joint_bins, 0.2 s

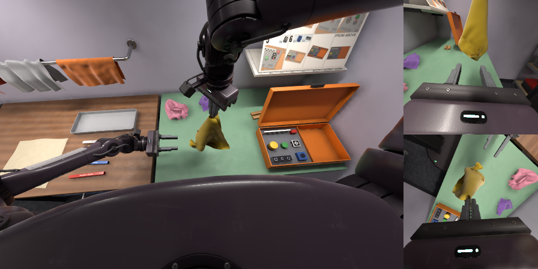R joints 133 26 -112 119 -70 32 56, 385 -71 355, 0 0 -100, 81 58 0, 2. L joints 39 61 -83 95 -14 51 34, 388 91 142, -1 -99 -12, -100 1 0, 44. Torso joints 797. Base. Head -6 62. Camera 119 -5 709, 47 -5 -88, -10 -99 0

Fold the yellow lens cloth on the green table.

128 128 128 128 128 128 128 0 128 128 128 128 128 128 128 102 128 128 128 128 128 128
